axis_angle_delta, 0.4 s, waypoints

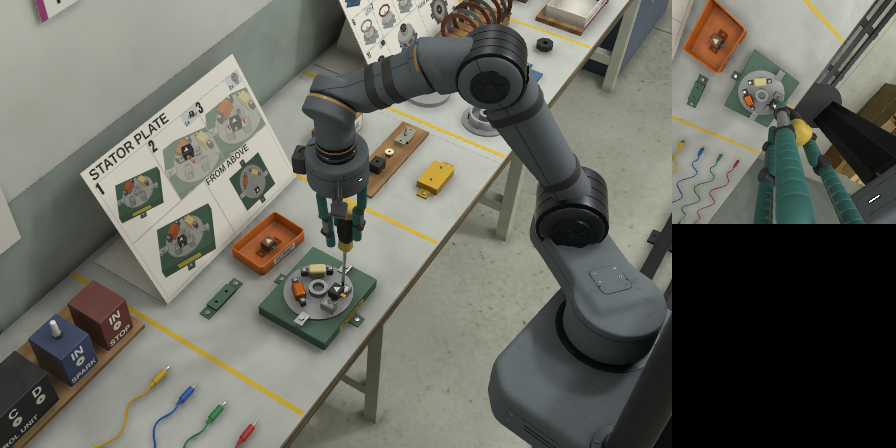R 512 90 202, 0 -8 -100, -7 -99 8, 38. Base. Camera -126 826 1274, 45 -51 -73, -74 -67 1

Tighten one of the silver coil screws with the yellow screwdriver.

position: 0.0 -0.3 -0.3; rotation: 0.01 0.00 -1.00 51.1; gripper: 2.2
